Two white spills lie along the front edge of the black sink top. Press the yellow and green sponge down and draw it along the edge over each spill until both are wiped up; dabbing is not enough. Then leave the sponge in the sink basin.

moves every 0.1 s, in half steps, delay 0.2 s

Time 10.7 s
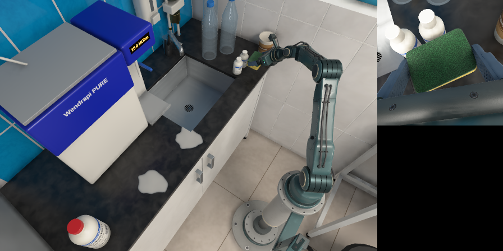C558 R573727487451568555575500566095

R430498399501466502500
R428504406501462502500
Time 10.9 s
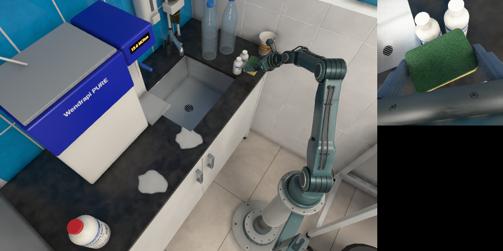C558 R566726476447567551570500572097

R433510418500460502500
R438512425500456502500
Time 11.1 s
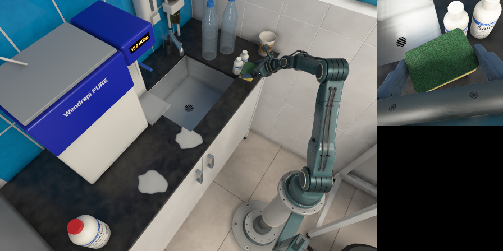C558 R559726467440567545560500580094

R442512432500456502500
R444514435500456502500
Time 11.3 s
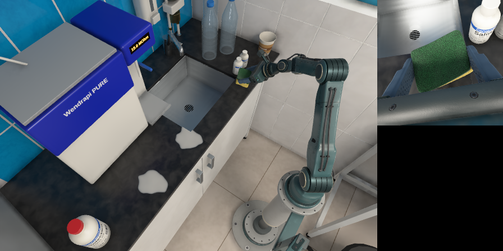C558 R554727461436566538551500586078

R447514438500458502500
R447514438500458500500
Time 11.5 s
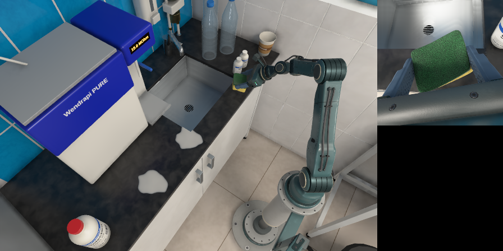C558 R547729453429566526534500594078

R447512438500458500500
R447512438500458502500
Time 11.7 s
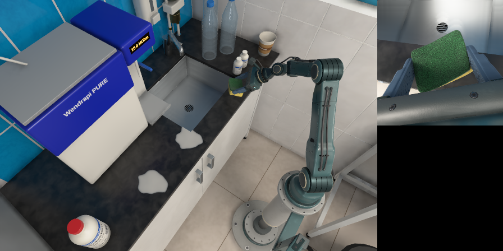C558 R543730448427566518524500597078

R449512438498456501500
R450512436500456502500
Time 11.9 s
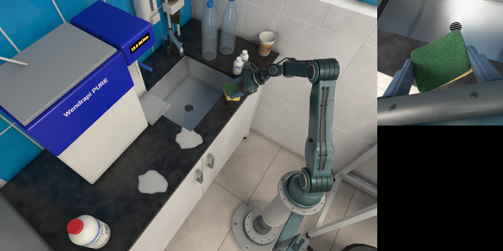C558 R538731442425566507510500600078

R451512439500458502500
R452514437500458502500
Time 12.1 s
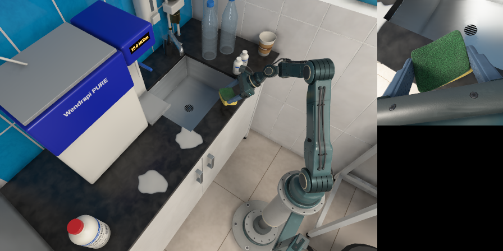C558 R533732436425565496495501600078

R450514436500458500500
R450514436500458500500
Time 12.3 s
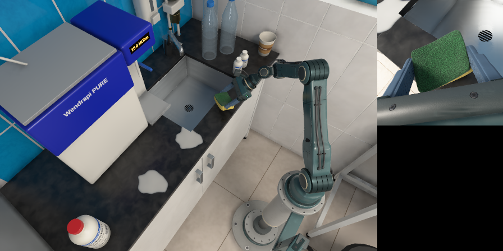C558 R527734428426565482477500597078

R450512436500458502500
R450514434500458502500
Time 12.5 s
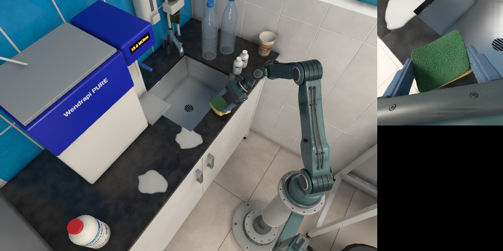C558 R523735423429565474466500594078

R455512440500464502500
R466510455500472500500
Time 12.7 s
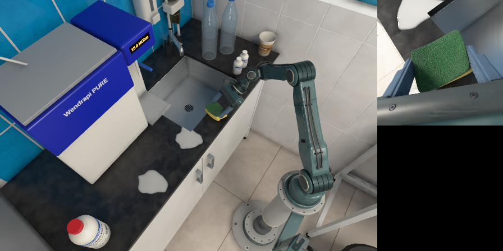C558 R517737415434565461450500586078

R478506472500482500500
hold
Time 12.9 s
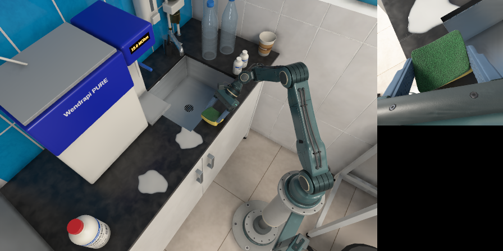C558 R514737411437564456443500582078

hold
R500498500
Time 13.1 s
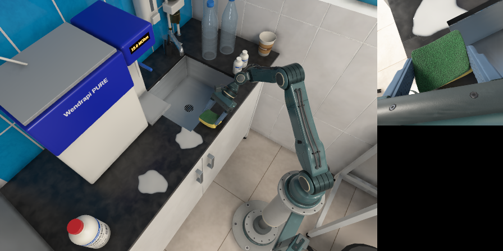C558 R512738409440565453438500579078

hold
R499500498
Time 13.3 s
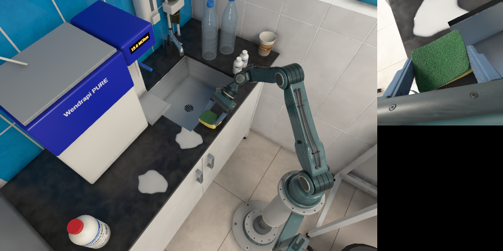C558 R512738409440564453438500578078

R496510493
R490522481
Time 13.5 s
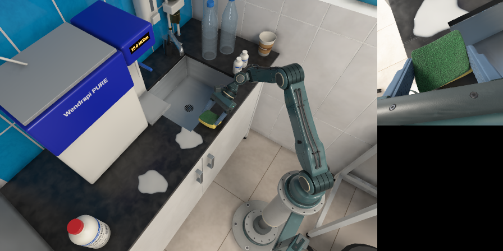C558 R512738409440564453438500579078

R483536469
R477540457
